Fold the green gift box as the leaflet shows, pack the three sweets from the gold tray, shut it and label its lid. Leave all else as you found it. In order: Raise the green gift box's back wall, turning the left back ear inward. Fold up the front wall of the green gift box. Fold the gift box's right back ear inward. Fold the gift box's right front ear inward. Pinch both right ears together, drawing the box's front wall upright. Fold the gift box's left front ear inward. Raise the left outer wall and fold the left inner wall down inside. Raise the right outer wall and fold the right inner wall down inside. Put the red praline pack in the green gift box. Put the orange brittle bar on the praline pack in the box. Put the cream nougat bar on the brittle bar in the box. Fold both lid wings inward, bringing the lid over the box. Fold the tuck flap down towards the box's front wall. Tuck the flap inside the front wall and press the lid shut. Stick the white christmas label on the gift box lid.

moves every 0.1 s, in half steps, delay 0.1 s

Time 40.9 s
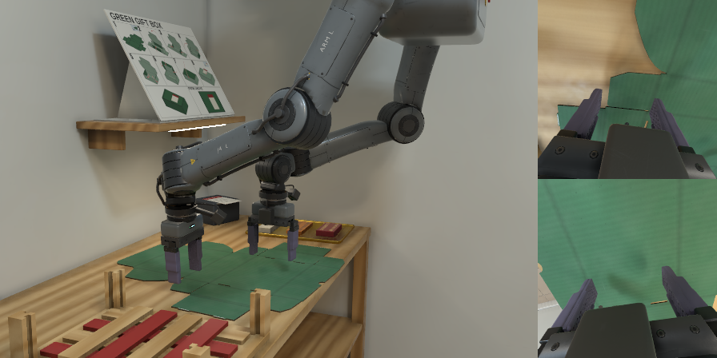C509 R503604582500600500410500543094e583522608 L455606549504600507544492590070e513515495

hold
R497524502 L499514498
R497548502 L502528499
R498546504 L500530500501498502500
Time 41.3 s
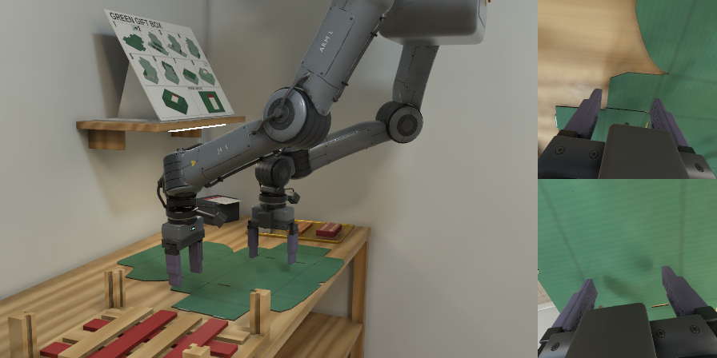C509 R503608582500600500410500544094e582522609 L455608549504600506544493590070e513515495

R498534501 L500526500
R500518500 L500516500
R500504500 L500496500
R498502501
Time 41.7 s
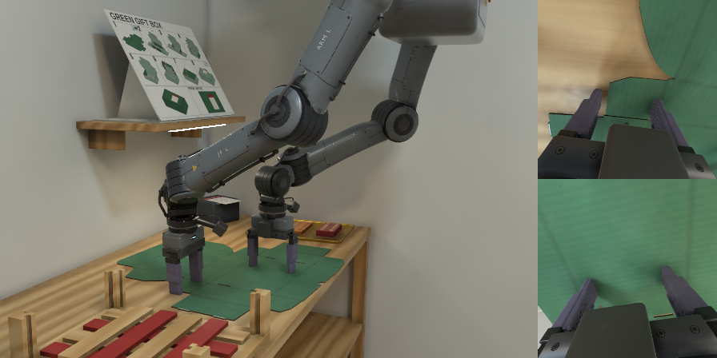C509 R503612582500600500410500544094e579521609 L455612549503600506543493590070e511514496

L500498500
hold
hold
R502506499 L500502500
R502512499500498500500 L500506500499500498500
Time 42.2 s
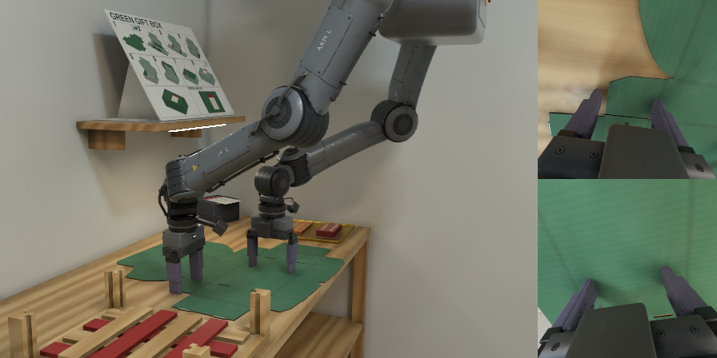C509 R502612583500600500410500544094e579521609 L455612549503600507543492590070e512515495

L500506500
hold
hold
R502514499 L503502505
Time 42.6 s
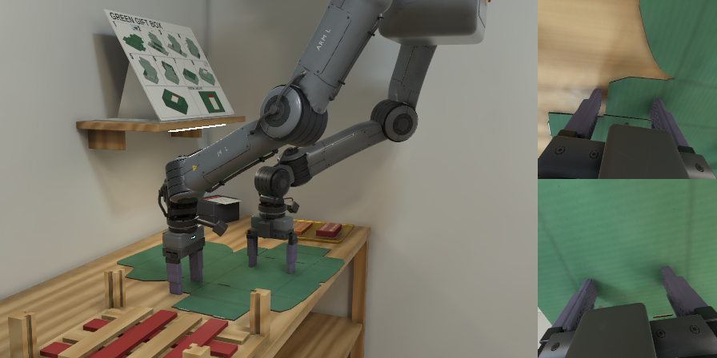C509 R502612583500600500410500544094e579521609 L455612549503600506543493590070e511514496

R502516499 L505500511
L508500516
L508498516
L506492513
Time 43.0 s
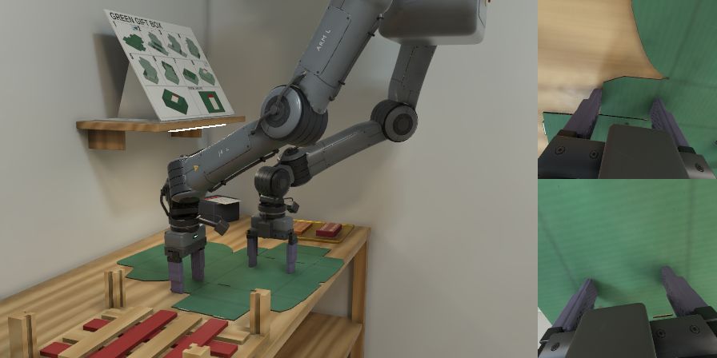C509 R502612583500600500410500544094e579521609 L456612551503600506543494590071e511514497

L508484512506502498500
L508480512508500497500
L509478513507500496500
L509476513507500496500
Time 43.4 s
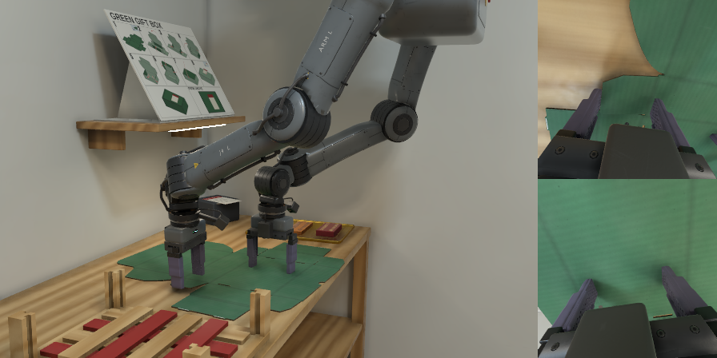C509 R502612583500600500410500544094e579521609 L456609551504600507542492590072e513515496

L510474515509500496500
L511470517511502495500
L513466520513502494500
L512466523513500494500
